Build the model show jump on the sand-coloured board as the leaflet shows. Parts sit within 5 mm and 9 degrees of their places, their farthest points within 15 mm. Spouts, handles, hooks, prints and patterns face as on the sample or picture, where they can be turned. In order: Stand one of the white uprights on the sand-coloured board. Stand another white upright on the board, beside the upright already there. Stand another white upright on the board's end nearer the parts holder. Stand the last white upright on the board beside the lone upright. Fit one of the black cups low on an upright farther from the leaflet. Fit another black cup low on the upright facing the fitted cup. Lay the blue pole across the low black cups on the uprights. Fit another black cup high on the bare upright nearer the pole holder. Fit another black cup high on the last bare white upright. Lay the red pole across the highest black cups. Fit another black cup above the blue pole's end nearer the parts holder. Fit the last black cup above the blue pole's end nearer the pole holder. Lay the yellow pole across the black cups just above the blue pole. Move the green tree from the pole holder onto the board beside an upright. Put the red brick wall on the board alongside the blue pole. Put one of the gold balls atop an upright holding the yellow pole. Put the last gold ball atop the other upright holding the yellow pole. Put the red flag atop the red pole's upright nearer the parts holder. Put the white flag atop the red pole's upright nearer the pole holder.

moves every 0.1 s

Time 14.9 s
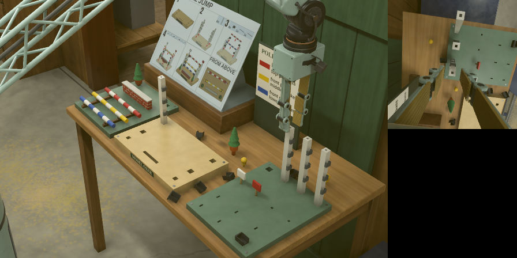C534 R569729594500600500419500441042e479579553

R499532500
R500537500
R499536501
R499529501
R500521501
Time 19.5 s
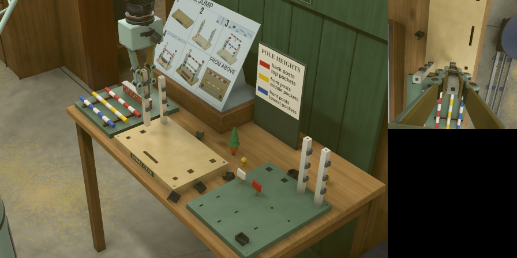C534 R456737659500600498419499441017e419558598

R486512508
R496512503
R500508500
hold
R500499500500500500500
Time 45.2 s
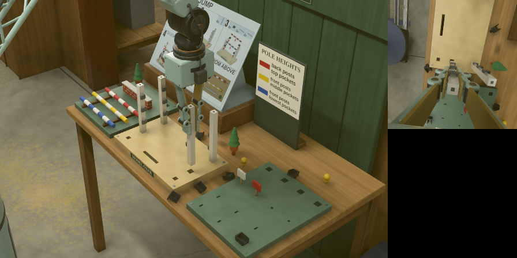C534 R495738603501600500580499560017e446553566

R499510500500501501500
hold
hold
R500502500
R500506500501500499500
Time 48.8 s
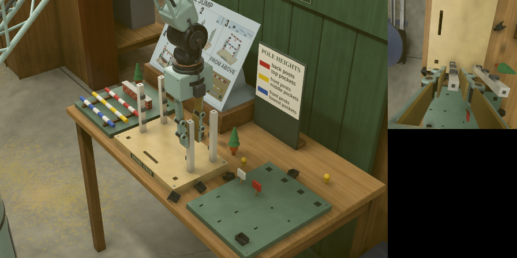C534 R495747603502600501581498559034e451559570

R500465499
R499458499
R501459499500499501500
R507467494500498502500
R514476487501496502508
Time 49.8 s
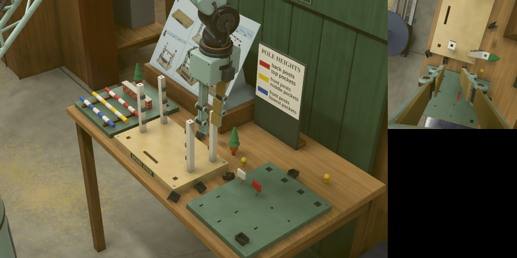C534 R511730593494600506571500571042e452550552

R523543504501494501500
R519546508501496500500
R516547510502496500500
R515548510502496500500
R515547511502497500500
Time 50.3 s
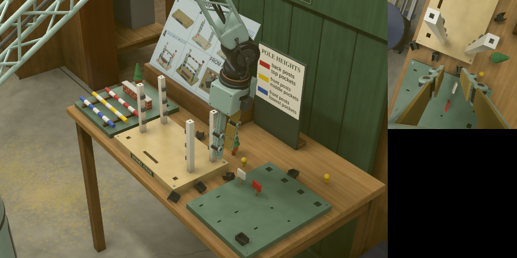C534 R521756597489599507564501577042e470572559

R514543511502497499500
R512537509502497499500
R508526506
R505516504
R502506502
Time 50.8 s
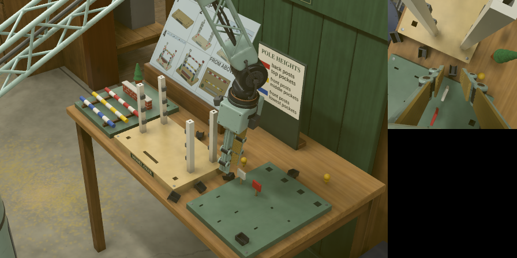C534 R526771601488599508561501579042e479587563

R500502501500500499500
hold
hold
R500506501
R499513502500499499500
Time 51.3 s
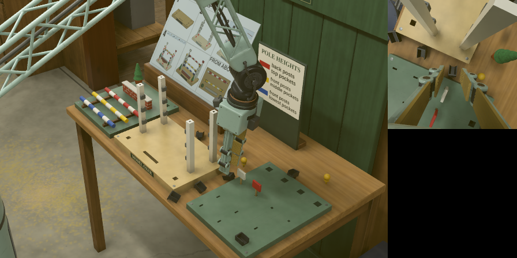C534 R526772601489599508561500579042e480588564

R499520503
R498521502
R498518502
R498513501
R499506501
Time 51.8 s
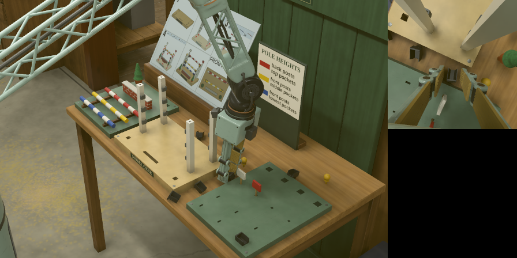C534 R525782602489599508560500580042e482595567

hold
hold
R500500500500500500460
R500500500500500500460
R500500500500500500460
hold
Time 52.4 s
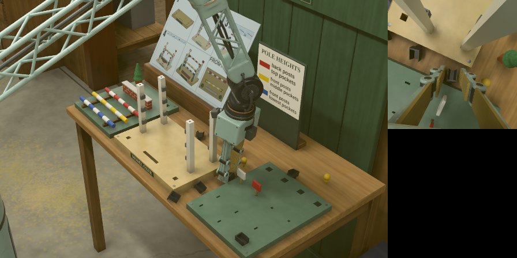C534 R525782602489599508560500580032e482595567

R500500500500500500468
hold
hold
hold
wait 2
R500494500
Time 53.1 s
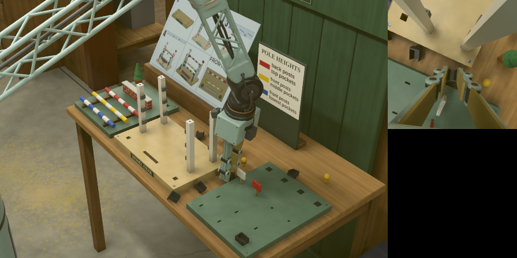C534 R525782602489599508560500580023e482595567

R500486500
R501475503
R502466507499500499500
R505456515498500498500
R508450522497500498500
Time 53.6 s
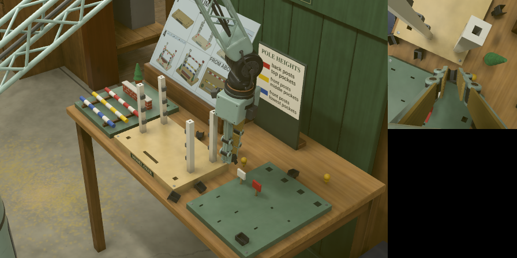C534 R526763607493599507561499579023e476584566

R509448527496500498500
R509448528497499497500
R507447528497500496500
R504449528497501497500
R491457528498504498500
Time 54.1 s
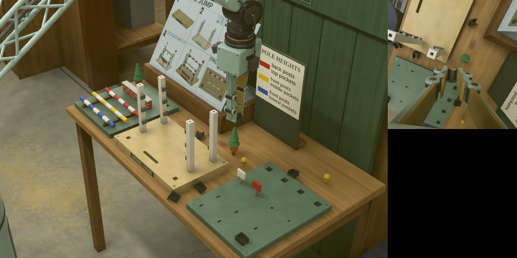C534 R529735622498600501562500579023e462571571

R477466528498506498500
R461478526499509498500
R450489523499511500500
R446499518501512502500
R447506512503511504500
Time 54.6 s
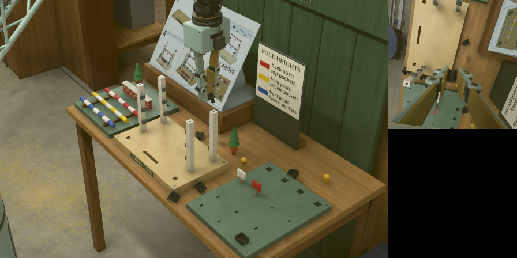C534 R506727634501600501576499566023e445559577

R454517500508508508500
R463526488512506512500
R476529480514504514500
R486528477515502513500
R491528476514501512500
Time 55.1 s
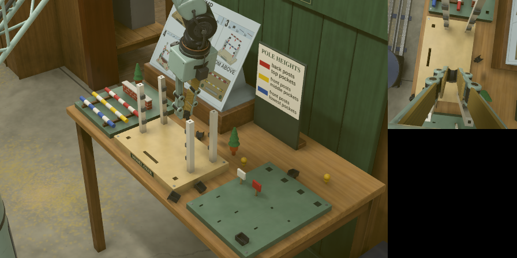C534 R490741627484596522581500559023e450559571

R492529475514500512500
R492531474515500512500
R497529474513500510500
R504524476510500507500
R507518479505500504500
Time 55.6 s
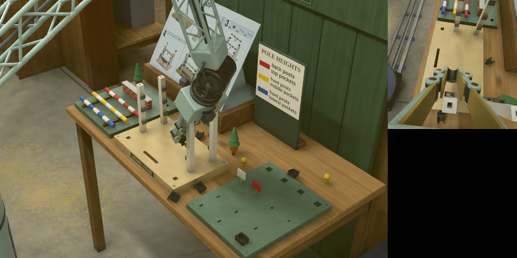C534 R488755614469585542581500559023e471573558

R508513484
R506507491
hold
hold
hold
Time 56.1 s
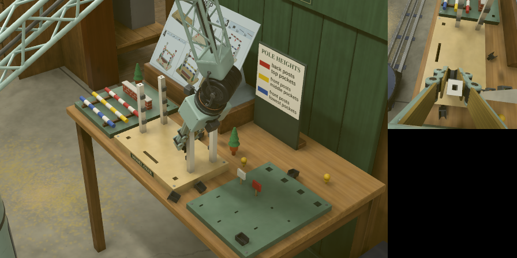C534 R490757610469585542581500559023e476576555

R501500498
R502501497
R503501496
R504501495500499500500
R503500495
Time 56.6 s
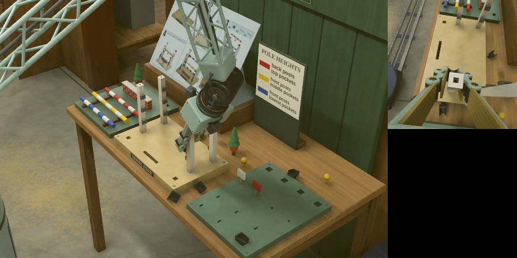C534 R491758608469585542580500559023e477576554

R503500497
R502501499
R500502500
R500504500
R500504500
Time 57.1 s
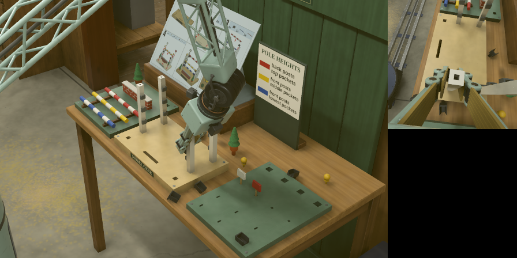C534 R492759608469585542580500559023e477577554

R500504500
R500503500
hold
hold
hold
R500503500
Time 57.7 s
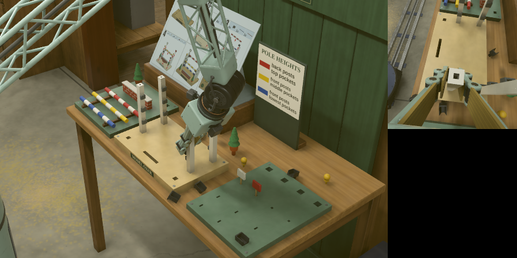C534 R492760608469585542580500559023e478578554

R500507500
R500509500
R500508499
R500506499
hold
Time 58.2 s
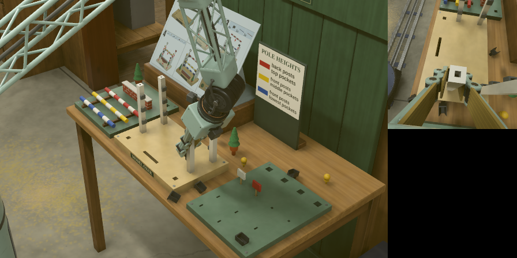C534 R492762608469585542580500559023e479580554

hold
R499502500500500500511
R499500500500500500517
hold
R500499500
hold
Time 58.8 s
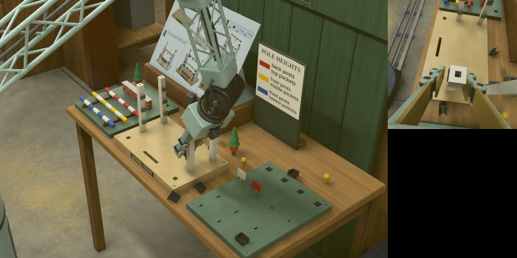C534 R492762608469585542580500559040e479580554

hold
hold
R500494500
R499487502
R492481510
R484478521
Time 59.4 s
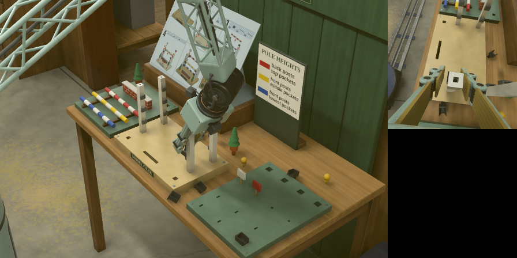C534 R491757609469585543581500559040e476576554

R480477525499498500500
R482477522499496500500
R490476512499489499500
R498474500499482497503
R505471489498474495500
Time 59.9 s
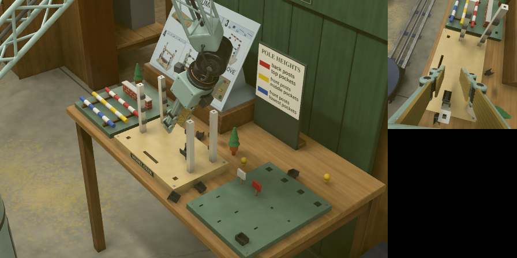C534 R484743618466587535570498571040e464565560

R509467482498469494500
R511465478498466493500
R512467475498464492500
R514473471497464491500
R518481465496464490500
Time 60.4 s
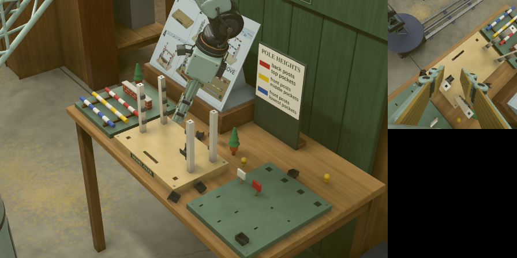C534 R489726605466593511514494599043e455555558

R521492456496464487500
R524503451496464485500
R525513449497464485500
R527522450499464487500
R526529452501464489500
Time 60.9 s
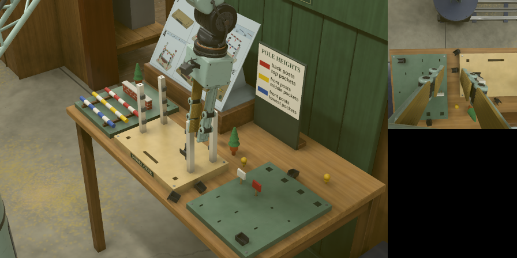C534 R502729580489599493448500585043e451549551

R525533455503464491500
R521531462503468494500
R518528468503473496500
R516526471503475497500
R515524474503478497500
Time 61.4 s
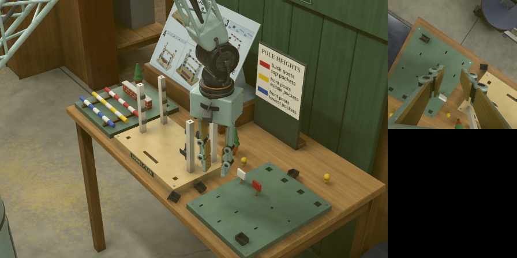C534 R513745560501600499410501543043e463555541

R513521477503481498500
R512519478503483498500
R512519478503483498500
R512519478502481499500
R512519478502480500500
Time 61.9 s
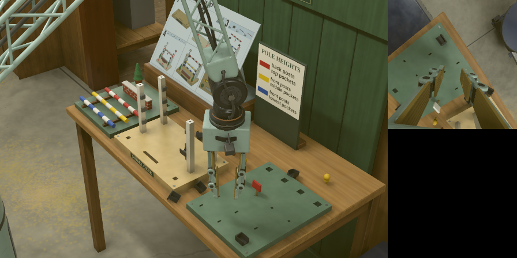C534 R520756548502600506400501508043e474563530

R512519478502479500500
R513518475500476500500
R514518473498470500500
R512515475496470499500
R508510479495474498500
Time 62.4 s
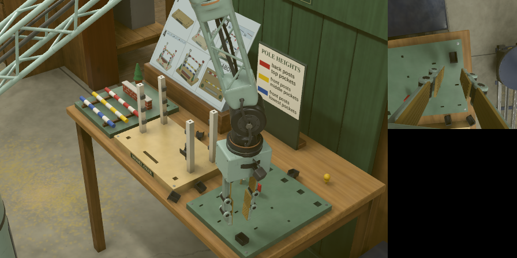C534 R527765534497600506409500460043e484572521

R505506487495481497500
R504503492496488497500
R502501496497494498500
R500500499498498499500
hold
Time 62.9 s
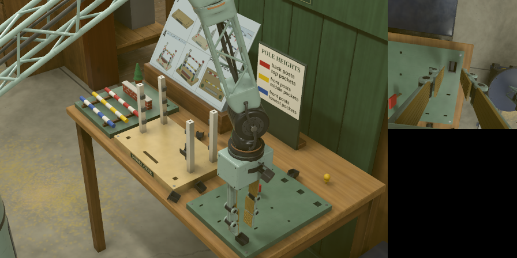C534 R529767530500600500419500441043e485573521

hold
R500501500
R500506500
R500513500
R500519501
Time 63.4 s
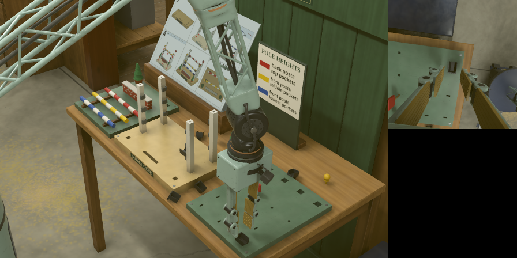C534 R528770530500600500419500441043e486575522

R500521501
R500518500
R500513500
hold
R500501500
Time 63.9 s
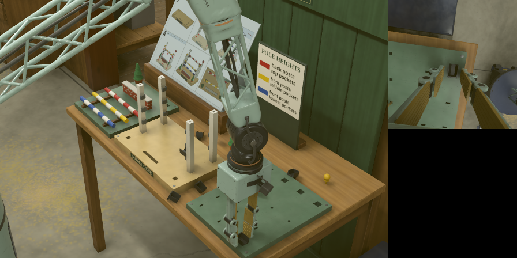C534 R529778530500600500419499441043e491582523

hold
R500500500500500500460
R500501500500500500460
R500500500500500500460
hold
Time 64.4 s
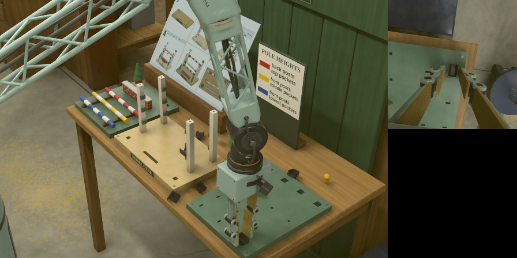C534 R529778530500600500419500441031e491582523

R499500500500500500468
hold
R500500500
hold
hold
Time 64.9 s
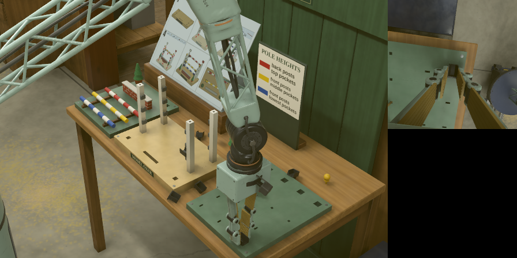C534 R528778530500600500419500441023e491582523

hold
hold
R500494500
R500488500
R499481500
R497479503
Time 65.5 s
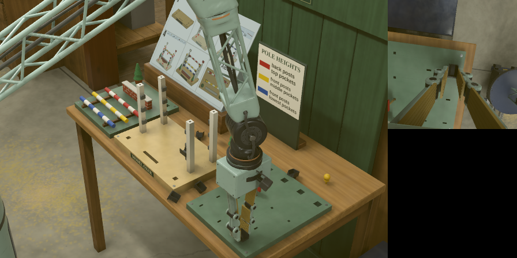C534 R528773530500600500419500441023e488578523

R489478512
R479479521
R470481529
R466481534
R465481536
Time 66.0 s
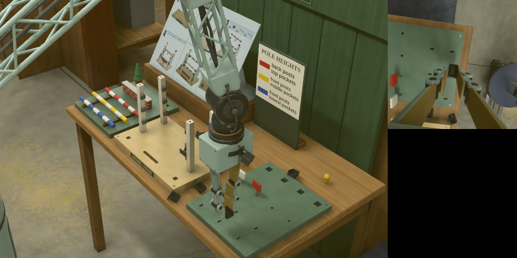C534 R516762543501600499419501441023e477566532

R464481536
R464481536
R464482536
R465483537
R467485539
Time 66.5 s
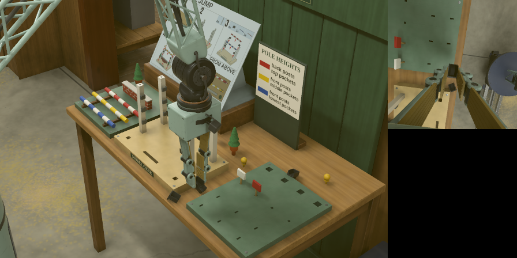C534 R497752563502600499419501441023e461555547

R469489542
R472493545
R475497548
R478500549
R480502550
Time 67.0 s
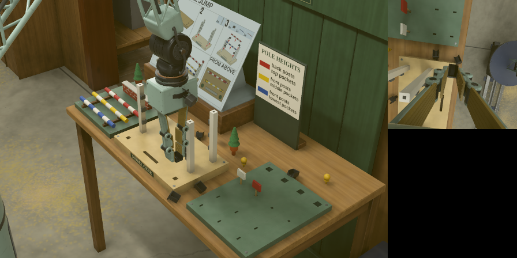C534 R482748587501600498419499441023e448553564

R481504552
R483505552
R484506552502500501500
R483506552
R483507552
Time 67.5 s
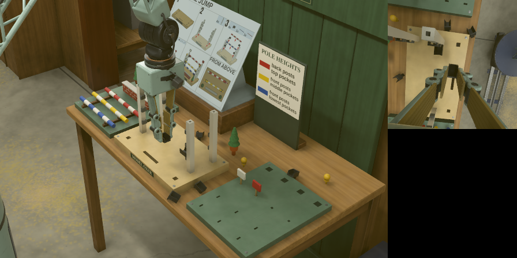C534 R473750615500600498419499441023e439558582

R483506552
R483506552
R483506552
R484507549
R485509540
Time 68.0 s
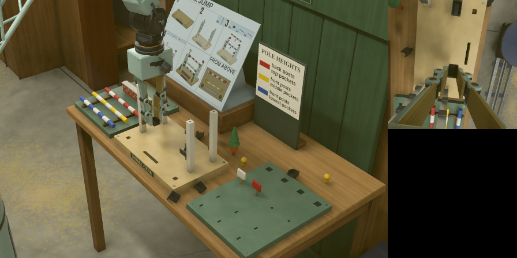C534 R464753643500600498419498441023e430566598

R486510531
R488510521
R492509514
R496505506
hold
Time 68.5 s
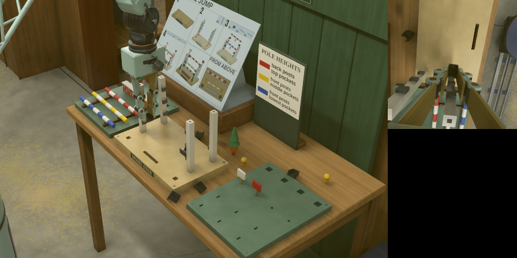C534 R459758654500600499419499441023e426571605

R500500500
hold
hold
R500500501
R499500502
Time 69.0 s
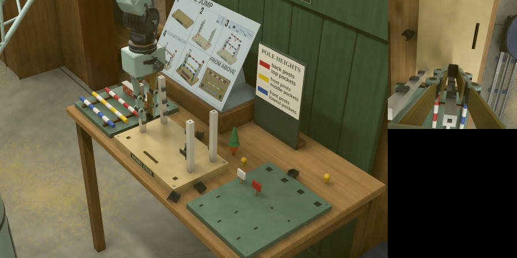C534 R458758654500600500419499441023e427571605

R498500503
R497500504
R496500504
R496501504499500500500
R497500504
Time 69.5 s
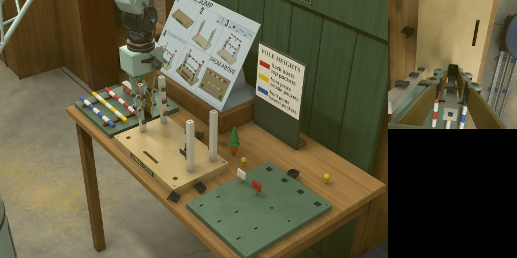C534 R457758656500600499419499441023e425571607

R498500503
R499501502
R500503501
R501504500
R500504500
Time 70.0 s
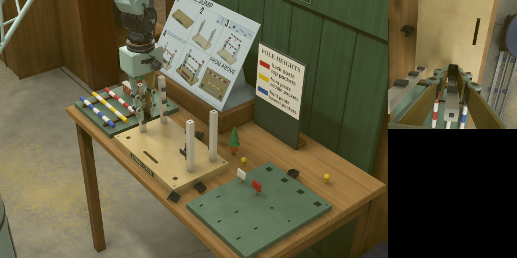C534 R456759657499600499419499441023e425572608

R500503500
R500503500
hold
hold
hold
R500503500
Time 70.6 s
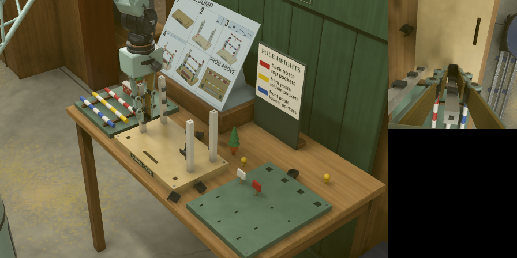C534 R456760657500600499419499441023e425573608

R500507500
R500509500
R499509500
R499506500501500499500
hold
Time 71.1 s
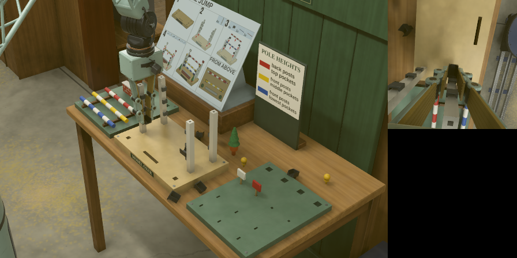C534 R456762656500600500419500441023e426574609

hold
R500502500499500500511
R500500500499500500517
hold
hold
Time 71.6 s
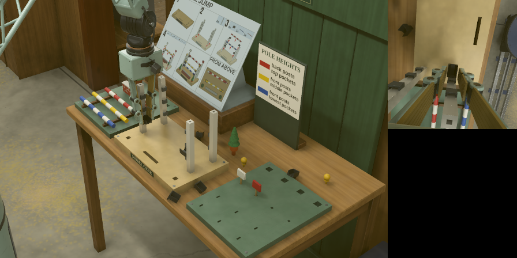C534 R456762656500600498419499441037e426574609

R500500500
R500499500
hold
hold
R501494498
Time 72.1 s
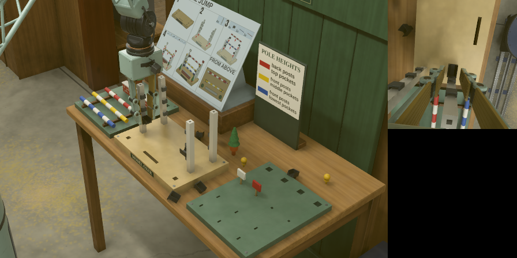C534 R456762656500600499419499441040e426574609

R504487495
R510480487501500500500
R516477480
R522470475502500502500
R526465476503500503494
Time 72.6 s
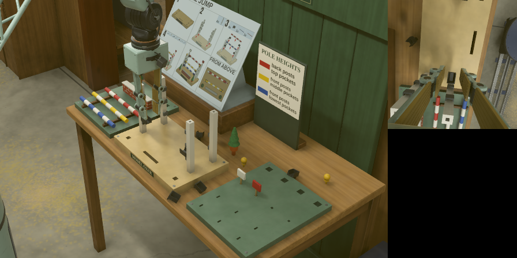C534 R463750649500600501419500441040e428564598

R524463479503500504500
R517464486502500504500
R505467500501500503500
R491471514500499502500
R477477526498498501500
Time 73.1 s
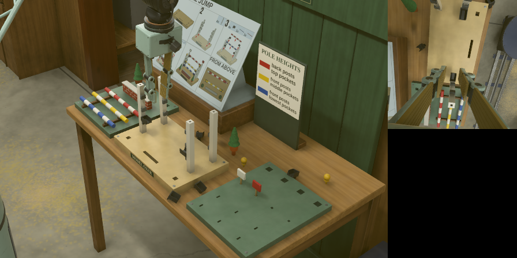C534 R469731645494600506419499441034e428553585

R468481534497498501500
R464485538497498501500
R463489538498498500500
R462494536498499500500
R461500534499499499500
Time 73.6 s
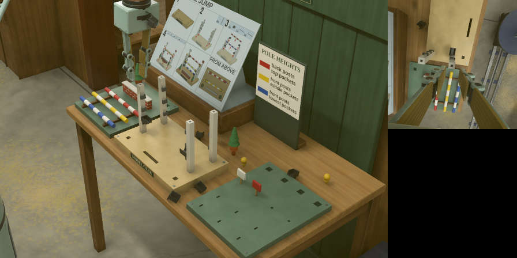C534 R450723664494600501421496438034e414552595

R462514528500501498500
R462525520501503497500
R467535514501504497500
R470540512502504497500
R471542514502502498500
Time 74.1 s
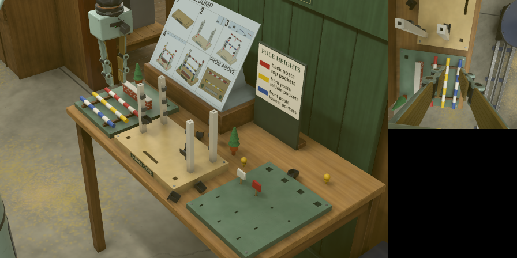C534 R431738676500600500418500442034e402560609

R469541517
R470539521
R471537522
R473534522501499501500
R476530520
